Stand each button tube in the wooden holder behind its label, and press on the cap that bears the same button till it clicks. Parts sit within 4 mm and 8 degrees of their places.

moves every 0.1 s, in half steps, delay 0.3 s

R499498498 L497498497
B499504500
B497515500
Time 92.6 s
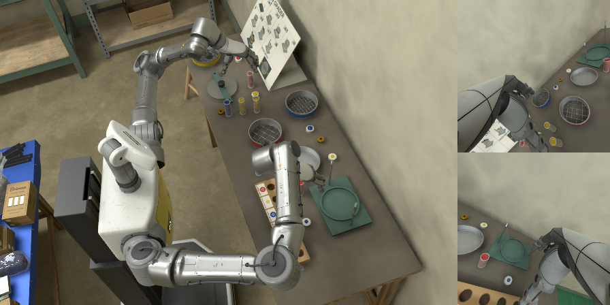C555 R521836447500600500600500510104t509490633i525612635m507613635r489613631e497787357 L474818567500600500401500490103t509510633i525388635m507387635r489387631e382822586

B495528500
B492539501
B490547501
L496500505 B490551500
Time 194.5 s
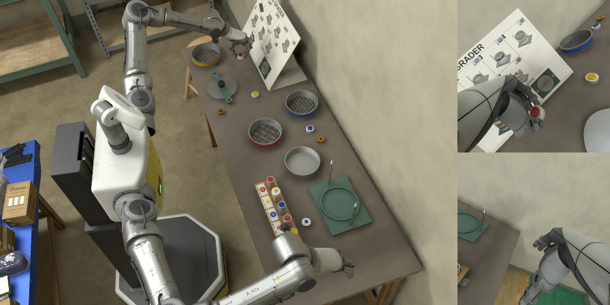C555 R532824369500600500599500510104t509490633i525612635m507613635r489613631e433789324 L473875644499600500400499491024t515470634i526429636m507430635r489454560e373786618

L532492374498496499500t503463484
L532492374498496499500t503463484
L531492376498494499500t503463485
L531490376498494499500t503463485
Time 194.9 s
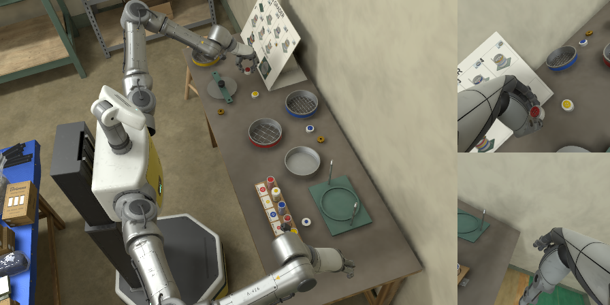C555 R532824369500600500599500510104t509490633i525612635m507613635r489613631e433789324 L481873617499600500401500488023t515470634i526429636m506431635r489454560e375786618

L531490376498496499500t503463485
L533490376498496499500t503463484e584512498
L533490376500496500500t503463484e596514494
L531490376500496500500t503463485e605516486
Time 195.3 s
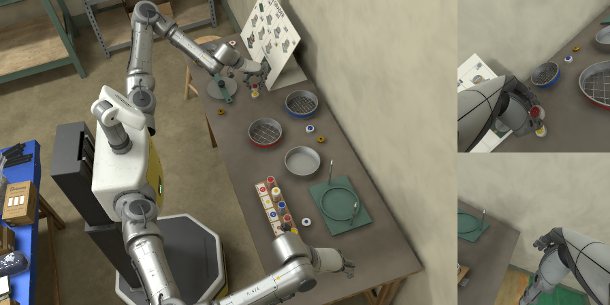C555 R532825369500600500599500510104t509490633i525612635m507613635r489613631e433789324 L488871589500600500401500484023t515470634i526430636m506431635r489454560e386789619

L528492375500494500500t502463485e611518477
L525490376500494500500t502463485e616516468
L523490375500496500500t502463485e620516457
L519490374500496500500t502463485e621514447
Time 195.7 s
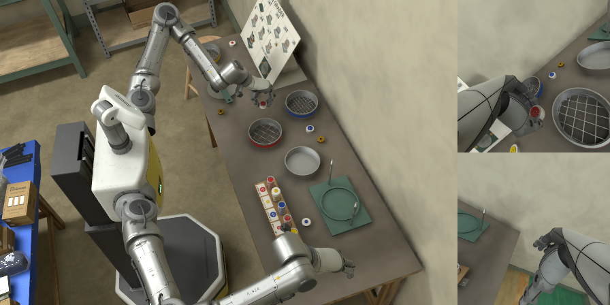C555 R532825369500600500599500510104t509490633i525612635m507613635r489613631e432789324 L496869562500600500402500480023t515470634i526430636m506431635r489454560e408792616

L517492374500496500500t502463485e620512434
L512492372500496500500t502463485e618508421
L505490372500496500500t502463485e611504410
L497488374500496500500t502463485e602506406
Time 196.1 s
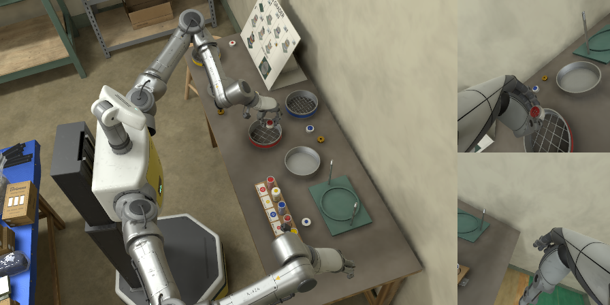C555 R532825369500600500599500510104t509490633i525612635m507613635r489613631e432788324 L501868534500600500403500476023t515470634i526430636m506431635r489454560e434795605

L490490374500496500500t502463485e594502397
L484492380500496500500t502463485e583502393
L482494388501496498500t502463485e570500394
L485498406t502463485e553502407
